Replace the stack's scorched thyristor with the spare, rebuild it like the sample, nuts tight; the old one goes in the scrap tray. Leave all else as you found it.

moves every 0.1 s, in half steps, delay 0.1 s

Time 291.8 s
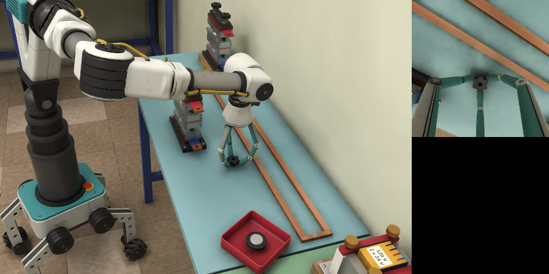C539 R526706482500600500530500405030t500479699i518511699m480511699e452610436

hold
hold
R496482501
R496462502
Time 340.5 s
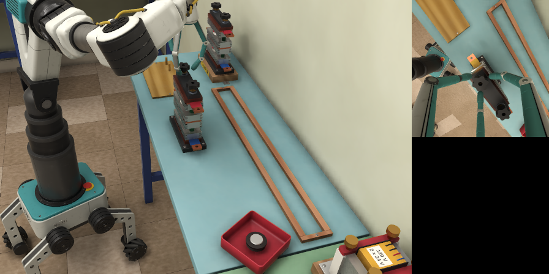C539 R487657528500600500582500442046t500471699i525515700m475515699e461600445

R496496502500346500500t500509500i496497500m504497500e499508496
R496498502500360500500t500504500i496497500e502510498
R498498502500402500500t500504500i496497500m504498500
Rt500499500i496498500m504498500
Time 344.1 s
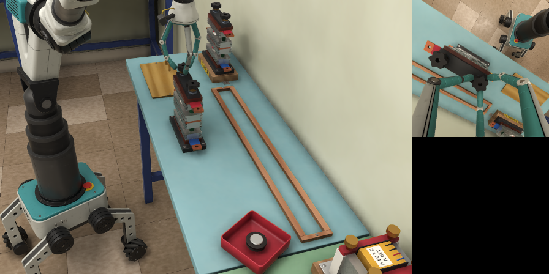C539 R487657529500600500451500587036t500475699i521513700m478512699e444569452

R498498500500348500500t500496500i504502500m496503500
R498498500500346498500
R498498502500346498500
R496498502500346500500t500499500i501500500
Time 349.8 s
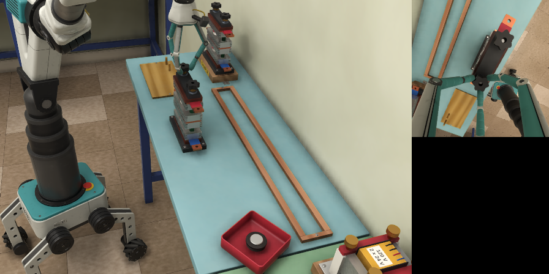C539 R488658529500600501400500492030t500479699i519512699m481511699e441564455

R496496501498560500500
R496496501500540500500
hold
Rm518486493e501508496
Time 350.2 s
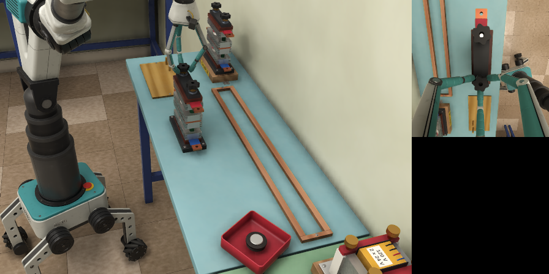C539 R488658529500600500403500524030t500479699i519512699m481511699e440563456

hold
hold
hold
R496496501500548500500e505510493
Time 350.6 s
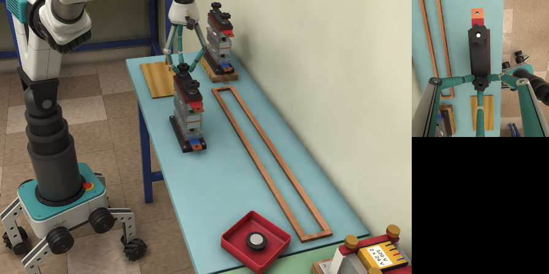C539 R488658529500600500403500526030t500479699i519512699m481510699e440563455

R496496501500592500500e505508495
R496496501498610500500e502504498
R496496501498600500500e503506496
R496496501498580500500e502504498
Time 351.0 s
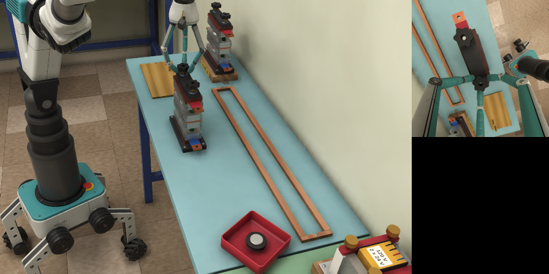C539 R488658529500600500424500564030t500479699i519512699m481510699e441564455

R496496501500562500500e503508494
R496496501500540500500
hold
hold
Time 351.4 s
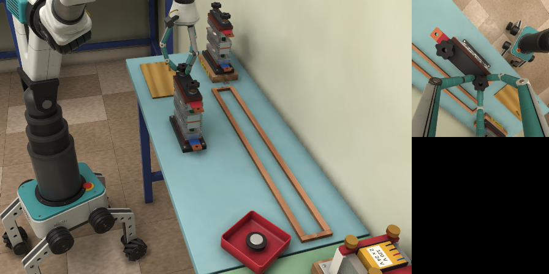C539 R488658529500600500449500586030t500479699i519512699m481510699e441564455

hold
hold
R496496501500548498500e501506494
R496496501500594498500e503508494
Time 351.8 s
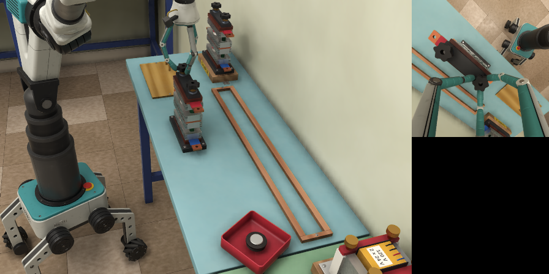C539 R488658529500600500451500587030t500479699i519512699m481510699e441564455

R496496501500612498500e498500498
R496496501500600500500
R496496501500578500500
R496496501500560500500
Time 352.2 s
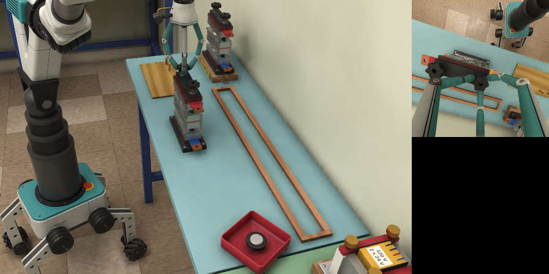C539 R488658529500600500504500600030t500479699i519511699m481511699e440562457

R496496501500540500500
hold
hold
Ri480492493m517486493
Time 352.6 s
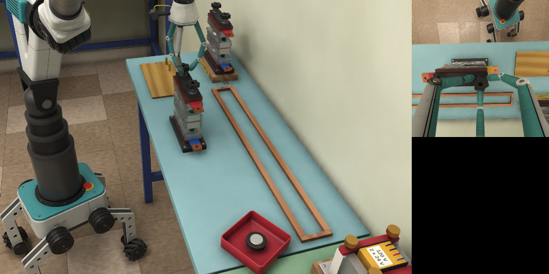C539 R488658529500600500526500597030t500479699i519511699m481510699e438559459

hold
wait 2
Rt500508498i490495497m509493497
Rt500499500i500500501m500500501
Ri501500500m499500500
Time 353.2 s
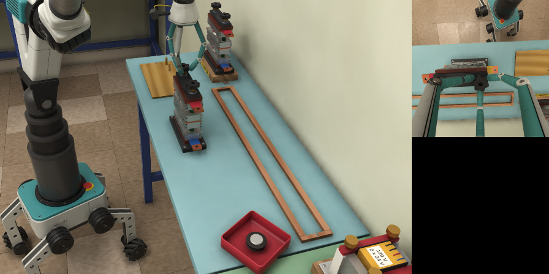C539 R487658529500600500526500597034t500477699i520512700m480511700e438559459

Rt500499500i501501500m499501500
Rt500498500i501501499m499501499
Rt500498500i502502500m498501500
Rt500495500i504502500m496502500
Rm496502500
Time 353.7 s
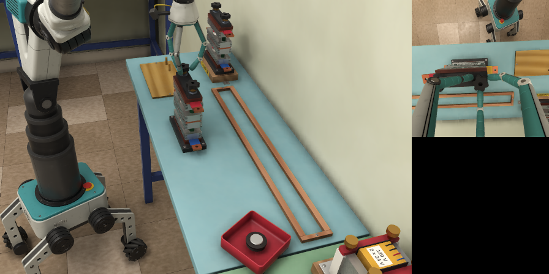C539 R487658529500600500526500597040t500474699i523514699m477513700e438559459

Ri503501500m497502500
Rt500499500
R498498500500474500500i501500500
R496498501500428500500
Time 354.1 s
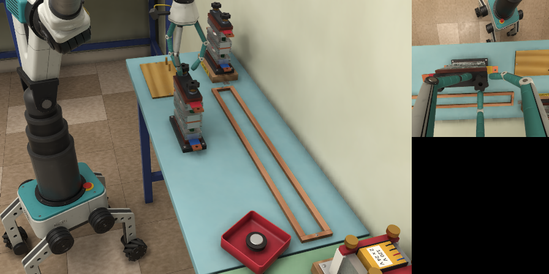C539 R487658529500600500524500597046t500471699i525515699m474515700e438559458

R498498500500386500500
R498498500500360500500
R498498502500350500500
R498496502500348500500
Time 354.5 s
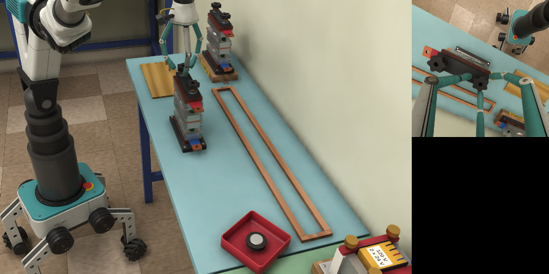C539 R487658529500600500456500590046t500471699i526515699m474515700e445571451

R496496502500346500500
R496496501500346500500
R496498501500346500500
R498498500500346500500
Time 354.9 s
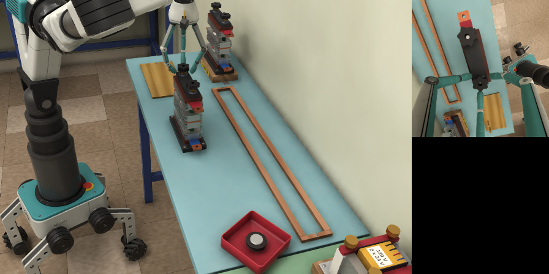C539 R487658529500600500403500525046t500471699i526515699m474515700e453585446

R498498502500346500500
R498498502500346500500
R496498502500348498500
R496498502500348500500e524552495
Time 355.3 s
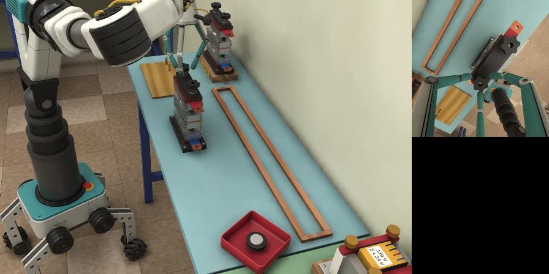C539 R488658529500600500418500443046t500471699i526515699m474515700e460597445

R496496502500372500500t500504500i496497500m504498500
R496496502500418500500
Rt500504500i496498500m504498500
Rt500504500i496498500m504497500
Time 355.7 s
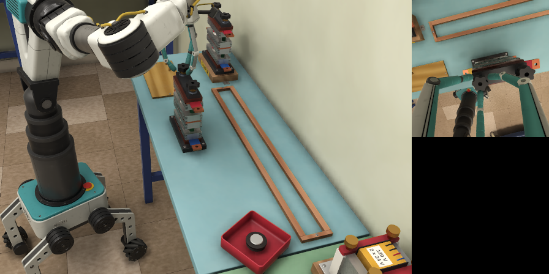C539 R487658529500600500461500408037t500475699i522512699m478513699e462601445

Rt500504500i496498500m504497500
Rt500502499i497498499m503498499
Rt500508497i490494496m510494496
Rt500514495i482490493m517490493
R498496502500526500500t500515496i481489493m519489493e491492495
R498496502500572500500
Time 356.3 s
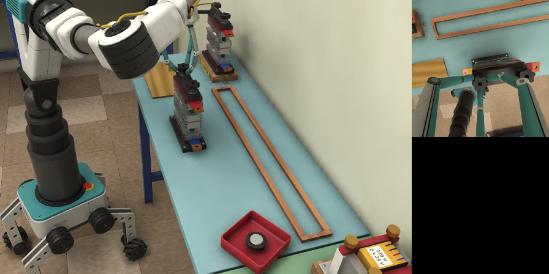C539 R487658529500600500462500408031t500477698i519511699m481511699e462601445

R498496500500602500500
R498496502500604498500i480492493m516486493
R498496502500588498500i479495493m514483493
R498496502500570500500m513482493
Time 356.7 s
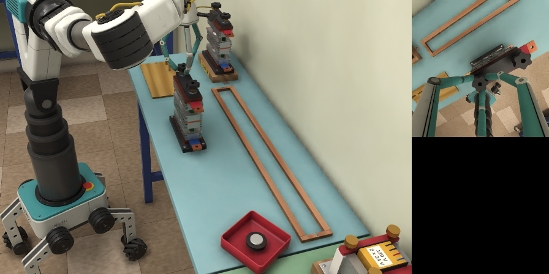C539 R487658529500600500422500437031t500478698i520508699m484515699e458593445

R498496502500550500500i479496493m513481493
R498496502500530500500i478498494m513480493
hold
R496496501i476501493m512478493
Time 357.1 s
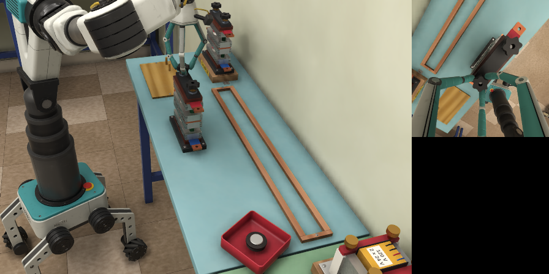C539 R488658529500600500408500460030t500478698i521506698m484515699e456590446

hold
Ri475502493m511477493
hold
R498496500500510500500
R498496500500518500500
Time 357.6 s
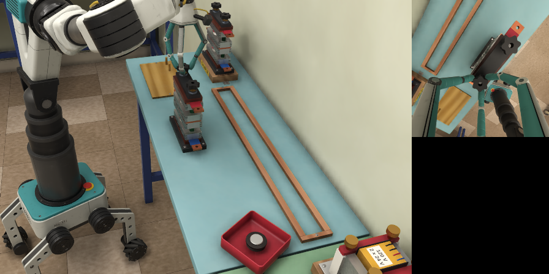C539 R487658529500600500408500461030t500478698i520509698m483513699e456590446

R498496500500522500500i476501494m511477493
R498496500500522500500
R496498502
Ri478503494
